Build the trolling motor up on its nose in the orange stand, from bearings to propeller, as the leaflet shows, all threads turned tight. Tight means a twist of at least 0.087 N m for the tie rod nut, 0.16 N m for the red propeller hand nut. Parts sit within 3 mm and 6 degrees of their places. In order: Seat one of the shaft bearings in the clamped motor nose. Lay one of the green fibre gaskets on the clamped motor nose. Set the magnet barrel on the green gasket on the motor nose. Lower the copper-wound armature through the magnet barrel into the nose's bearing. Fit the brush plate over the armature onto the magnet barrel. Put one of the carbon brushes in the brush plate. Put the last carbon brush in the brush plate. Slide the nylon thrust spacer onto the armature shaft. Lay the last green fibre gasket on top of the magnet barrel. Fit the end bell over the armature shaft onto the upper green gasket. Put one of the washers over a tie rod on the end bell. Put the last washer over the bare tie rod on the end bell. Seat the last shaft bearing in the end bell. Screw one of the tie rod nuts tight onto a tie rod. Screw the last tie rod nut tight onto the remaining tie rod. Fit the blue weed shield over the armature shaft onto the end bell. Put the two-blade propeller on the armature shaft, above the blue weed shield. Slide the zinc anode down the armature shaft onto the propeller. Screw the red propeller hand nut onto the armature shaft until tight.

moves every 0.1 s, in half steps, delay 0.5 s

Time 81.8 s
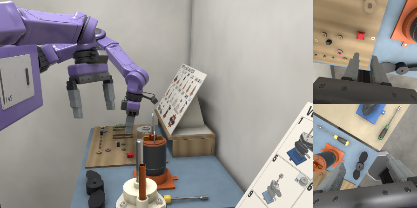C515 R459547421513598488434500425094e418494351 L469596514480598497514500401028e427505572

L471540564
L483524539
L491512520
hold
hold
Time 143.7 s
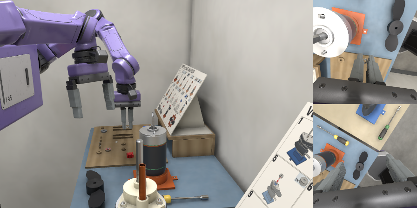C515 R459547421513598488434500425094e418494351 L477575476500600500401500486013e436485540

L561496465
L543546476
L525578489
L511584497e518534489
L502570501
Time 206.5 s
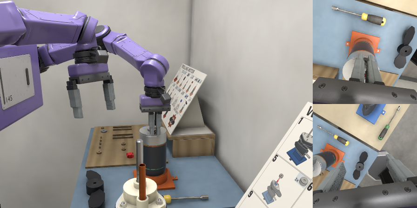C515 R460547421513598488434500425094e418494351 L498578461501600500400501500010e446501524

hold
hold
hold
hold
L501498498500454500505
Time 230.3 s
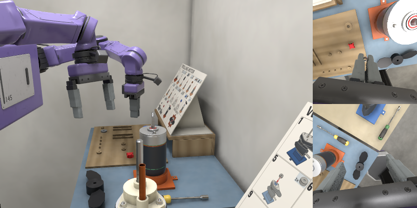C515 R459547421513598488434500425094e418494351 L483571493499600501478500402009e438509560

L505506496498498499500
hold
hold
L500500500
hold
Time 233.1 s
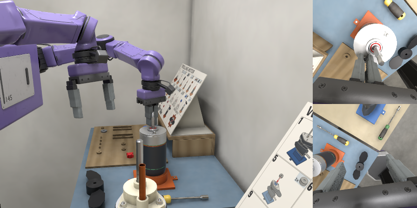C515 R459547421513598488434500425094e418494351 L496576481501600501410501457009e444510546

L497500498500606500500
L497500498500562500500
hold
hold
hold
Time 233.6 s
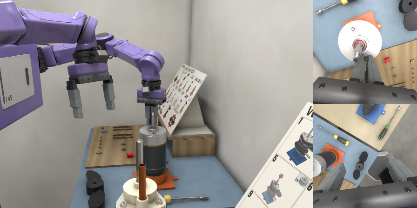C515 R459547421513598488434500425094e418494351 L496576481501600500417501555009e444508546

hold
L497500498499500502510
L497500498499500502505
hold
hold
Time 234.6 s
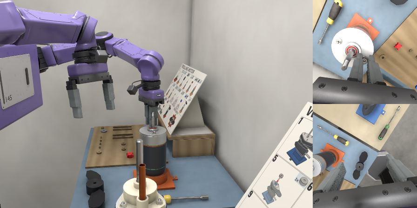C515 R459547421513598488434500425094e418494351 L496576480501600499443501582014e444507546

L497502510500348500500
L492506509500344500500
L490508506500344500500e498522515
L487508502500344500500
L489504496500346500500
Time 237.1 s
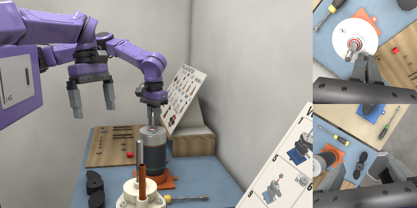C515 R459547421513598488434500425094e418494351 L498578482500600500430500571010e444508545

L487500502500354500500
L488500498500354500500
L488500493500354500500
L489500491500352500500
L491500492500358500500
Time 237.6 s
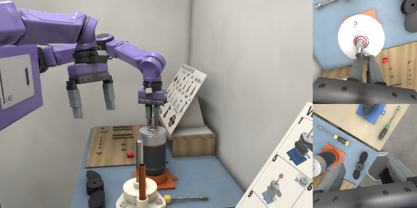C515 R459547421513598488434500425094e418494351 L496577483500600500402500521015e444509547

L494500494500396500500
L497500496500448500493
L500500500500520500500
L504500505500580500500
L508500507500620500500
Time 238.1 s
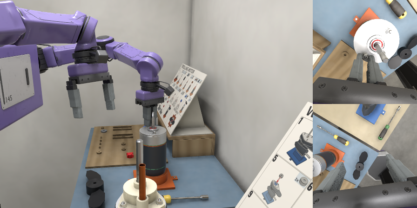C515 R459547421513598488434500425094e418494351 L494577482500600500436500423015e444512549

L509500508500638500500
L510500506500644500500
L511500504500648500500
L512500500500648500500
L513500498500648500500
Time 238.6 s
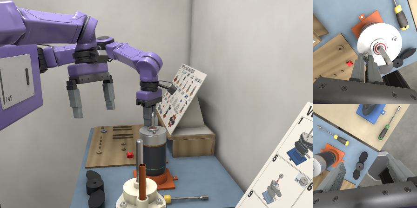C515 R459547421513598488434500425094e418494351 L494578482500600500436500423010e444512549

L512500495500648500500e501494489
L510498494498640499500e503498490
L507498495498604499500
L504498497500552500505
L497498501500480500500
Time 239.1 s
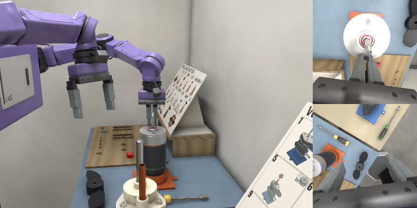C515 R459547421513598488434500425094e418494351 L497578483499600500402499519010e444508547

L494498503500420500500
L490500506500380500500
L488502505500362500500
L488500505500354500500
L487500499500352500500
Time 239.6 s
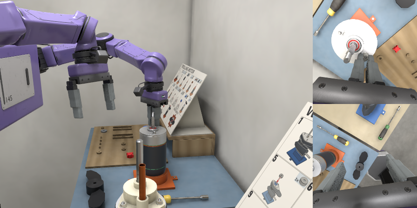C515 R459547421513598488434500425094e418494351 L498577482499600500430500571015e444508545

L488498498500352500500
L487500495500352500500e500514509
L488500493500354500500e502516505
L492500491500360500500e504520500
L494500494502398501500
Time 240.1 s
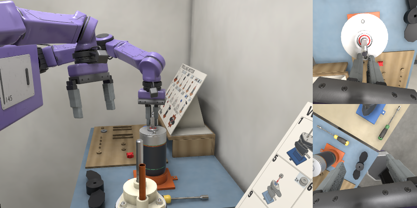C515 R459547421513598488434500425094e418494351 L496578483499600500400499502015e444509547

L497500496500440500500
hold
hold
hold
hold
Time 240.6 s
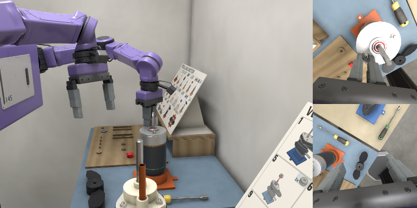C515 R459547421513598488434500425094e418494351 L494577482500600500443499418015e444512549

L501500503500544500493
L504500505500588500500
L508500507500626500500
L509500508501640498500
L510500506501646498500
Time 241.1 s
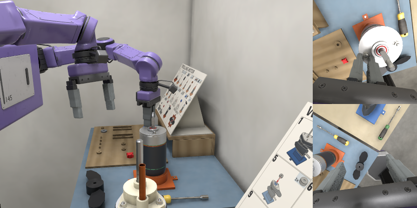C515 R459547421513598488434500425094e418494351 L494577482500600499458499409015e444513549

L511500504501646498500
L511500501500648500500
L513498498500648500500
L512498495500648500500
L510498494500640500500
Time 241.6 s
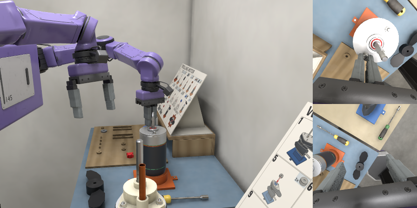C515 R459547421513598488434500425094e418494351 L495578483500600500412500452010e444511548

L507498495500604500500
L504498497500552500505
L497498501500480500500
L494498503500420500500
L490500506500380500500e498516515
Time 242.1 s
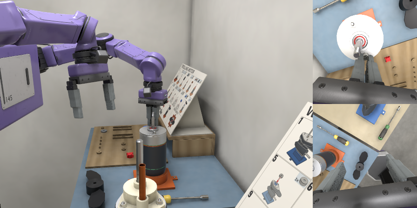C515 R459547421513598488434500425094e418494351 L497578483500600500412500547010e444508546

L488500505500362500500e497516517
L487502502500354500500
L487500499500352500500
L488500498500352500500
L489500496500354500500
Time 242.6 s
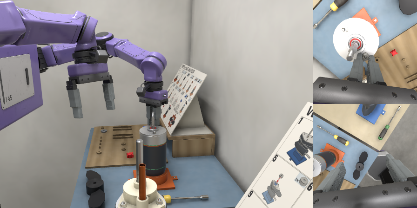C515 R459547421513598488434500425094e418494351 L497577483499600500417500556015e444507545

L490500494500354500500
L491500492502360501500
L492500493500396500500
L496500495500446500493
L502500501500520500500
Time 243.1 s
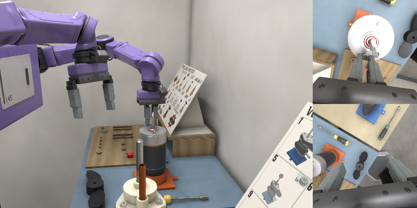C515 R459547421513598488434500425094e418494351 L495577483500600500411499454015e444511548

L504500505500580500500
L508500507500622500500
L509500508500640500500
L511500504500644500500
L512500502500646500500
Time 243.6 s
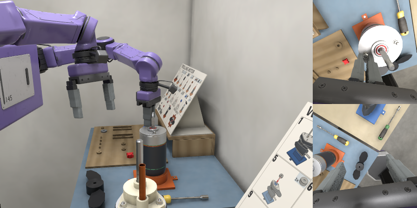C515 R459547421513598488434500425094e418494351 L494577482500600500455500411010e444512549

L512500500500646500500
L513500498500648500500
L512500495500648500500
L511500492498640499500
L506500494498604499500
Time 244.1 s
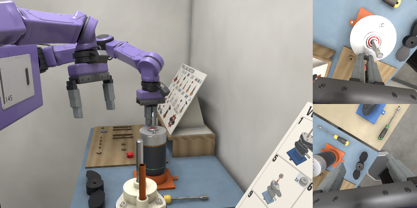C515 R459547421513598488434500425094e418494351 L495578483499600500402499480009e444509548

L502500497500552500505
L497498501500482500500e499506506
L494498503500420500500
L490498506500380500500
L488500505500360500500
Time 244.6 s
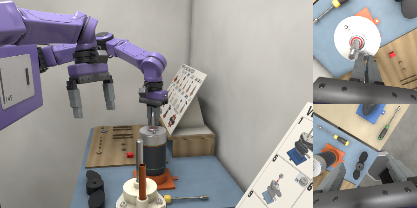C515 R459547421513598488434500425094e418494351 L498578483500600500426500568009e444507545

L486502504500354500500
L487500499500354500500
L488500498500352500500
L489500496500352500500
L490500494500352500500e502518505
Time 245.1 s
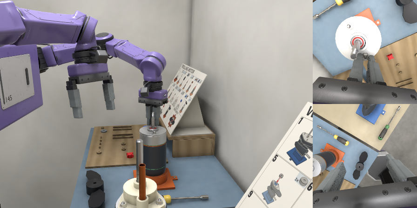C515 R459547421513598488434500425094e418494351 L497577483500600500405500531014e444509547

L492500491500360500500
L495500493500398500500
L497500496500448500493
L500500500500520500500
L503500506500580500500
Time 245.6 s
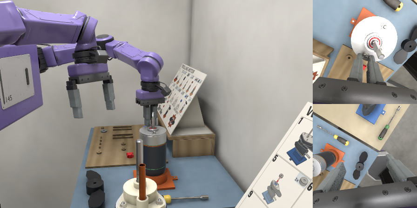C515 R459547421513598488434500425094e418494351 L494577483500600500422500437014e444511548

L505500507500620500500
L508500507500638500500
L510500506500644500500
L511498504500648500500
L512498500500648500500
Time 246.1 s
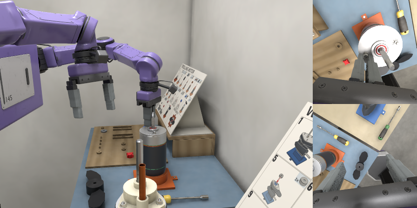C515 R459547421513598488434500425094e418494351 L494578482500600500443500418010e444512549

L513498498500648500500
L512498495500648500500
L510498494498640499500
L507498495498604499500
hold
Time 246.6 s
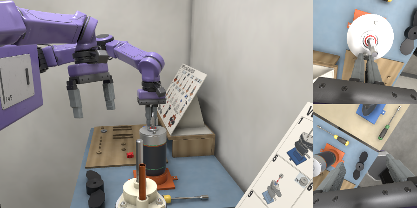C515 R459547421513598488434500425094e418494351 L496578483499600500401499490010e444510548

L501498498
hold
hold
hold
hold
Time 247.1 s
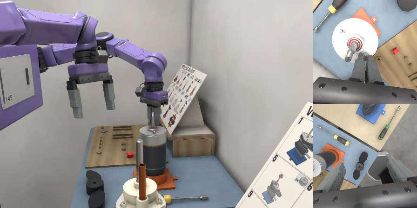C515 R459547421513598488434500425094e418494351 L498578482499600500432500573010e444507545

hold
hold
L498496499
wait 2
L495496502500456500505
L491496504500412500500
L488498505500374500500e499514513
L488502505500360500500
L489502503500356500500
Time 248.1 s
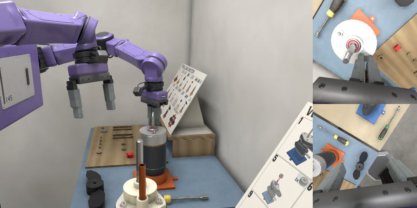C515 R460547421513598488434500425094e418494351 L498578482500600500434500575010e444507545

L488502500500354500500
L488500498500352500500
L487500495500352500500
L488500493500352500500
L491500492500360500500
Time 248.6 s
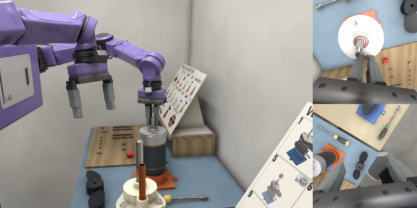C515 R459547421513598488434500425094e418494351 L496577483500600500401500511015e444509547

L494500494500396500500
L497498496500448500493
L501500503500520500500
L503500504500580500500
L506500506500620500500
